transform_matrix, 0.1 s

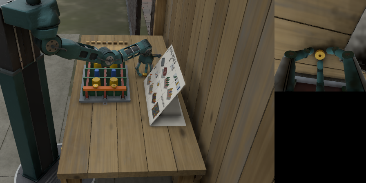R 355 555 19, 0 0 -100, 21 -98 0, 43, tips 0 -30 152, 25 15 152, -26 15 153. Base. Camera 973 -993 1054, -32 75 -58, 90 42 5
matrix: 0.978 0.207 -0.001 0.355 0.207 -0.978 -0.001 0.555 -0.002 0.001 -1.000 0.019; gripper: 0.043; thumb: 0.000 -0.030 0.152; index: 0.025 0.015 0.152; middle: -0.026 0.015 0.153
base: 0.000 0.000 0.000

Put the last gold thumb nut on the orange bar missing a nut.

matrix: 0.978 0.208 -0.001 0.355 0.208 -0.978 -0.001 0.555 -0.001 0.001 -1.000 0.017; index: 0.026 0.014 0.152; middle: -0.026 0.015 0.152
